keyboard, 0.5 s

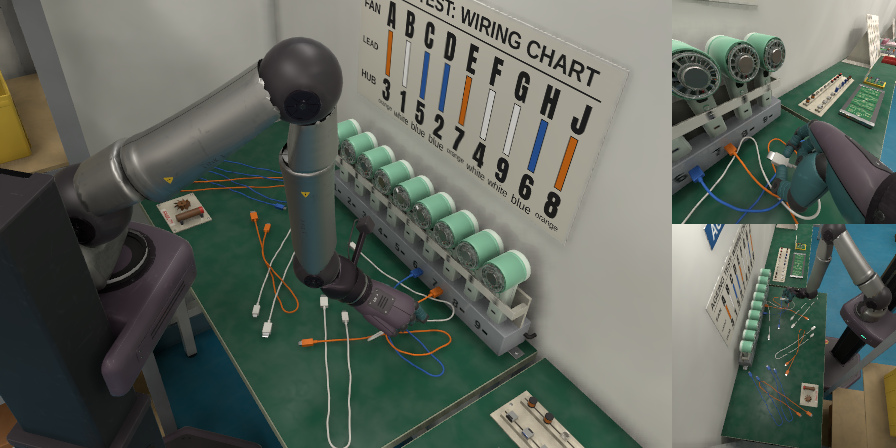R 140 831 706, 30 84 45, 83 1 -56, 4, tips 18 33 107, 18 59 108, 7 45 62, -10 43 55, -22 42 50. Base. Camera 901, 1 66 75, 100 -1 0

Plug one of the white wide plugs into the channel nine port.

> d64 f33 s39 i2 e17 l2 x4 thumb 1 8 -5 index 3 -7 -6 middle 0 0 1 little 1 0 1
